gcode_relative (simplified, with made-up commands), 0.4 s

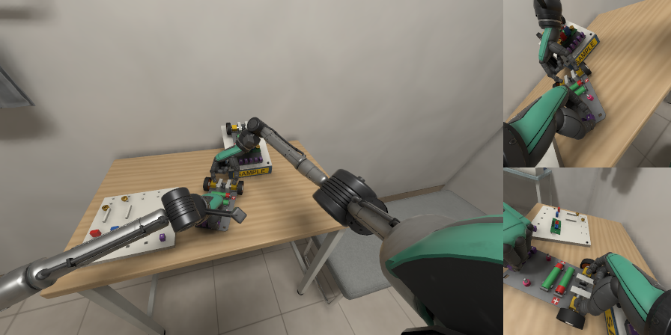R 582 -151 901, -28 18 -94, 52 85 1, 37, tips 16 11 124, 15 82 126, 6 43 75, -10 40 66, -21 39 59. L 433 -83 885, -1 -3 -100, -86 51 -1, 1, tips 16 -35 124, 16 -57 125, 7 -45 63, -10 -43 56, -22 -42 50. Base. Head -24 34. Camera 117 -36 1346, 70 -34 -63, -41 -91 4

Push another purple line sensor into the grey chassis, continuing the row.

T1 G91 G1 X0.0 Y0.0 Z0.0 A0.0 B0.0 C0.0 S34.1
T2 G91 G1 X0.0 Y0.0 Z0.0 A0.0 B0.0 C0.0 S6.5
T2 M100 (thumb) -2.1 24.9 8.2
T2 M100 (index) -5.0 -25.1 9.4
